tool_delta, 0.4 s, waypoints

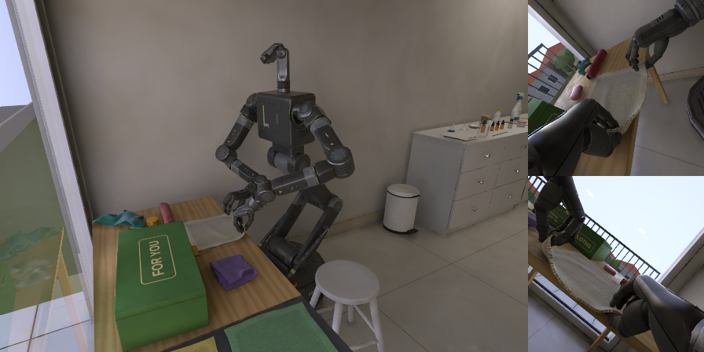R -173 701 1364, -46 82 -35, -65 -58 -49, 10, tips 16 37 123, 21 59 124, 4 64 125, -13 59 122, -27 61 110. L -90 680 1182, -1 100 0, 92 1 -38, 0, tips 14 -45 121, 18 -56 126, 3 -54 123, -12 -49 122, -27 -51 109. Base. Camera 1419, -1 35 94, 100 1 0

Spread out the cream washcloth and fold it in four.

R500502499500500500496t500503499i500499500m500499500r500499500l500499500 L500500500500500500500t504478489i502518492m501504498l500500500 B500500500
